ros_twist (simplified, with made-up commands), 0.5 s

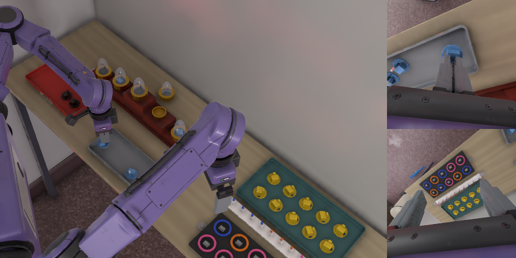R 519 -212 415, 0 0 -100, 0 100 0, 94. L 368 241 67, 1 0 -100, 10 100 0, 7. Base. Camera 260 -685 1323, 24 55 -80, 94 -35 5

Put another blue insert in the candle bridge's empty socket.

right_twist: {linear: {x: 0.000, y: 0.000, z: 0.000}, angular: {x: 0.00, y: 0.00, z: 0.00}}
right_gripper: {position: 0.094}
left_twist: {linear: {x: 0.188, y: 0.046, z: 0.083}, angular: {x: 0.00, y: 0.01, z: 0.78}}
left_gripper: {position: 0.004}
cmd_vel: {linear: {x: 0.000, y: 0.000}, angular: {z: 0.000}}
